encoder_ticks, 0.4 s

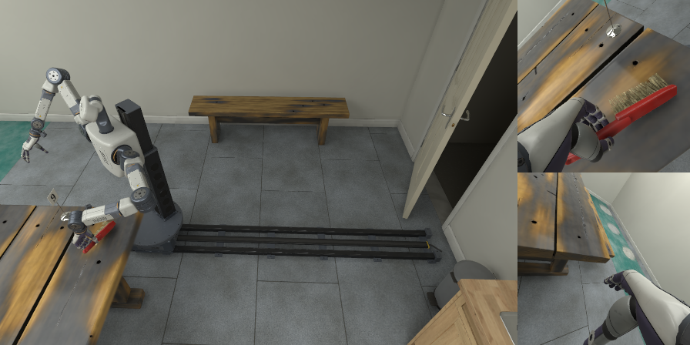R joints 8 142 -45 129 -30 5 154, 372 -459 171, 0 0 -100, 100 0 0, 96, tips 15 -12 123, 21 106 124, 4 106 125, -13 107 122, -28 104 102. L joints 107 73 -114 111 -82 70 160, 441 346 99, -26 32 -91, -51 75 41, 17, tips 16 -31 124, 21 -65 125, 4 -61 125, -12 -59 121, -28 -62 109. Torso joints 560. Base. Camera 542 1613 1523, -52 -48 -71, -67 74 -1
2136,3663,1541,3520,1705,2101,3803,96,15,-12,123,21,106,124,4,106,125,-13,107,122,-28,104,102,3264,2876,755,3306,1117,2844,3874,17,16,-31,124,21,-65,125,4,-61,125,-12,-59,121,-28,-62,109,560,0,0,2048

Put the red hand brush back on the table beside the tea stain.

2137,3662,1540,3520,1704,2101,3803,96,15,-12,123,21,106,124,4,106,125,-13,107,122,-28,104,102,3267,2726,731,3247,1094,2989,3982,2,17,-56,114,21,-54,121,5,-53,122,-12,-59,121,-27,-62,109,560,0,0,2048
